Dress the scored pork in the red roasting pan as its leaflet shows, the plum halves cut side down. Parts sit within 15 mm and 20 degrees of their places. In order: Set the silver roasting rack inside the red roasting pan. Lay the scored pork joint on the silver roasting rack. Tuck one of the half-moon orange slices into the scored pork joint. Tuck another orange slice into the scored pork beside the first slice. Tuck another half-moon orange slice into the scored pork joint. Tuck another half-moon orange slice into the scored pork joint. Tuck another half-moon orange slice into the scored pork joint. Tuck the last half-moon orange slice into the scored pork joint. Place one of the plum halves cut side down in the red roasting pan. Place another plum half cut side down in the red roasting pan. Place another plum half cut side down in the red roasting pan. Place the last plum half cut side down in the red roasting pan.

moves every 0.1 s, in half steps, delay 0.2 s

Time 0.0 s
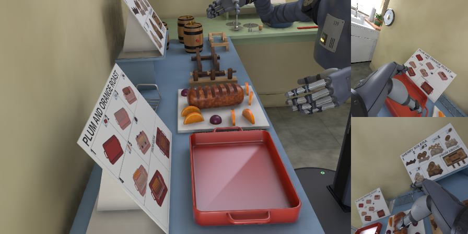C529 R541568584464535414407495537096t515488623i521606624m504606625r487607622l472604602e614597676 L566584433420538546552508585096t515512623i521394624m504394625r487393622l472396602e642644448

hold
B504500494
B514500479
L496500501 B525499461
R491504504 L489502505 B534498447
R493504506 B537498443
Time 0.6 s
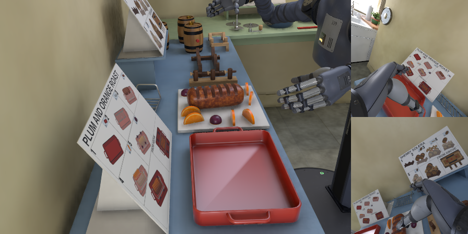C529 R539567591459535416410495542096t515488623i521606624m504606625r487607622l472604602e616597679 L555584438422538550557508582096t515512623i521394624m504394625r487393622l472396602e631644449

B534498450
B525499464
L507498496 B512500482
R505496495
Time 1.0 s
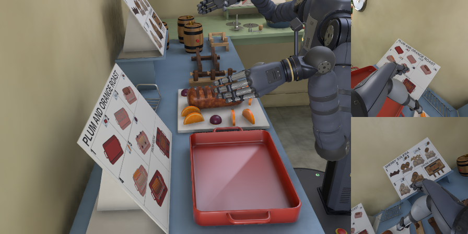C529 R532568609448535422416495554096t515488623i521606624m504606625r487607622l472604602e621597684 L526584455430538561568507573096t515512623i521394624m504394625r487393622l472396602e607644454

L509498494
hold
hold
hold
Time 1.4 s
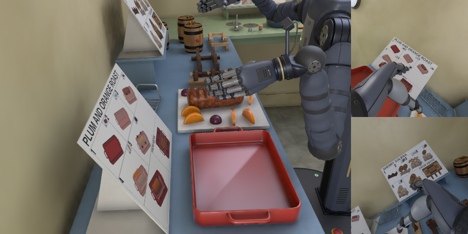C529 R532567610446535423417495556096t515488623i521606624m504606625r487607622l472604602e622597685 L525584457431538562569508572096t515512623i521394624m504394625r487393622l472396602e602644455

hold
hold
hold
hold
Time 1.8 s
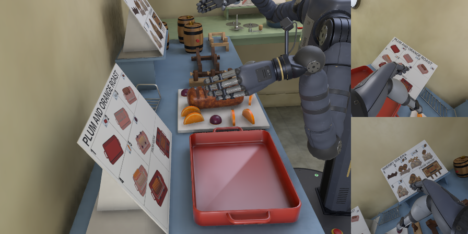C529 R532568610446535423417495556096t515488623i521606624m504606625r487607622l472604602e622597685 L524584457431538562569508572096t515512623i521394624m504394625r487393622l472396602e602644455

hold
Li499500500m500504500
Li498500500m500524497r500516501l500505502
Li496500500m501551480r500543492l502529507
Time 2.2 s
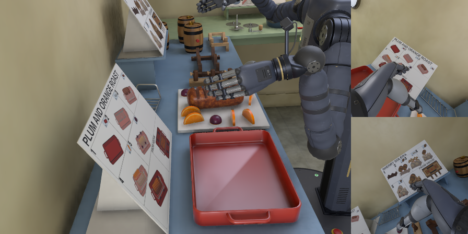C529 R532568610446535423417495556096t515488623i521606624m504606625r487607622l472604602e622597685 L524584457431538562569508572096t515512623i521394624m504394625r487393622l472396602e602644455

Li495500500m502556456r502563465l506558492
Lm502536456r503550448l507560464
Lm501514472r503524456l505535455
Lm501503491r501504478l501508466
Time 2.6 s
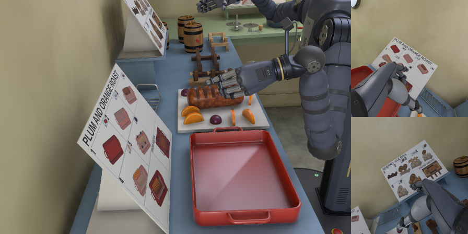C529 R532568610446535423417495556096t515488623i521606624m504606625r487607622l472604602e622597685 L524584457431538562569507572072t515512623i516395624m506454587r489456591l477452596e602644455

Lm500501495l500499488
Lr500500496l501500494
R500494500 L500494500
R500482500e500482500 L500482500l500500498e500482500
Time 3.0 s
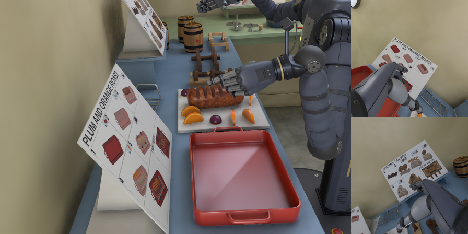C529 R532568610446535423417495556096t515488623i521606624m504606625r487607622l472604602e622597685 L524584457431538562569507572071t515512623i515396624m506456577r490460569l479461563e602644455

R500468500e502466500 L500468500m500500499l500500499e502466502
R500454500e500456500 L502454500e500456498
R502448500e494456499 L502448500e494452493
R500450500e494456499 L500450500e495452495
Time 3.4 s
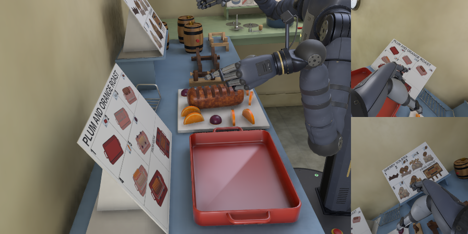C529 R532563610446535423417495556096t515488623i521606624m504606625r487607622l472604602e622593685 L524579457431538562569507572071t515512623i515396624m506456575r490460566l479461560e601640455

R500454500e498456500 L498456500e498456498
R500458500e500458500 L500458500e500458500
R500460500e502458500 L500460500e502460502
R500460500e502458500 L500460500e502460502
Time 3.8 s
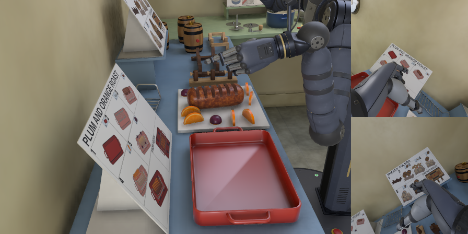C529 R532551610446535423417495556096t515488623i521606624m504606625r487607622l472604602e621581685 L524567457431538562569508572071t515512623i515396624m506456574r490460566l479461560e600627454

R500460500e502458500 L500460500e500460502
R500458500e500458500 L500460500e500460500
R500460500e500460500 L500460500e500460502
R500468500e506462501 L500468500e508466508
